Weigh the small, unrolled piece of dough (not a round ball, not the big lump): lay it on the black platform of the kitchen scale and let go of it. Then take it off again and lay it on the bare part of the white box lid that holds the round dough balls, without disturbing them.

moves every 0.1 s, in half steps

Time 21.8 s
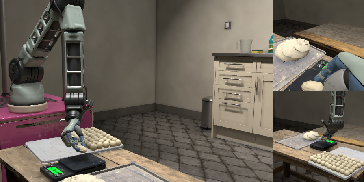C507 R450585509551579466445500417010t512523605i513553606m506537561r492534554l482533549e429447564

Rt500503499
hold
hold
R490496513500508500500
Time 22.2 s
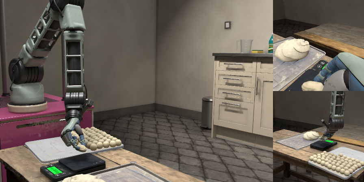C507 R450585509551579466444500417008t512524604i513552605m506537561r492534554l482533549e429447564

R477494529500516500500
R465492545502526500500
R455492558504532501500
R452492562502534502500
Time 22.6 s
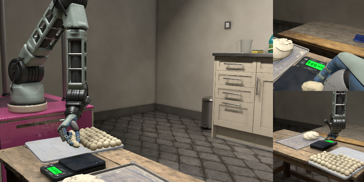C507 R441583519543580458429501430008t512524604i513552605m506537561r492534554l482533549e431444570

R450496563502536502500
R450498563504536503500
R450498563504534503500
R452498566504536503500
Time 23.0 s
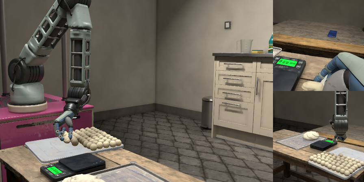C507 R430583533529581450413501451008t512524604i513552605m506537561r492534554l482533549e434443577

R452500564504536503500
R455504558504534503500
R458508552502534500500e508508499
R467520542502526500500
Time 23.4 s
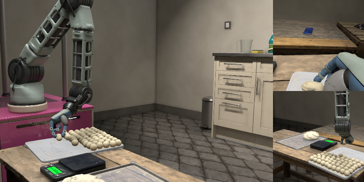C507 R420584544515582445403501474008t512524604i513552605m506537561r492534554l482533549e435443580

R475532531502518502500
R485542518
R493550509
R495544503
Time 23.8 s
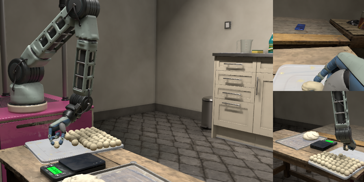C507 R417594548511583445402500479008t512524604i513552605m506537561r492534554l482533549e443452577

R498532502
R500516502
hold
R500500500
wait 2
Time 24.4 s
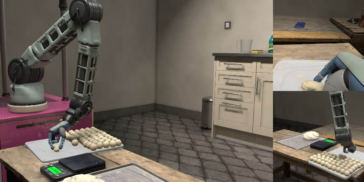C507 R417598548511583445402500479007t512524604i513552605m506537561r492534554l482533549e446457575

hold
Rt500500501i500500501
Rt500494501i500507501
Rt500488500i500513500m500500501r500500501l500500501
Rt500487500i500515500
hold
